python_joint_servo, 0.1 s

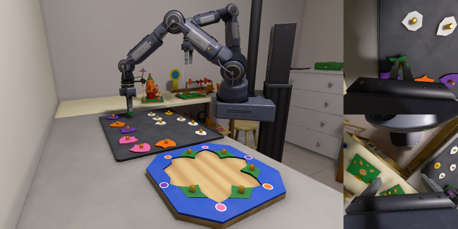R joints -30 10 4 107 -18 75 41, 342 -91 281, 0 0 -100, 0 100 0, 110. L joints -4 52 -21 73 -4 53 39, 578 281 50, 0 0 -100, -71 70 0, 11. Torso joints 510. Base. Camera 56 1183 304, 29 -92 -27, -95 -30 -2
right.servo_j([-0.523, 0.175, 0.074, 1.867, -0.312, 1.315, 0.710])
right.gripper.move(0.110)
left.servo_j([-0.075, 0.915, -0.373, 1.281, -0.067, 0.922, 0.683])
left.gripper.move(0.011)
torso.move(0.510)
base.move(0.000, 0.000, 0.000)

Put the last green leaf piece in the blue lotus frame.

left.servo_j([-0.056, 0.844, -0.379, 1.341, -0.079, 0.922, 0.639])
left.gripper.move(0.000)
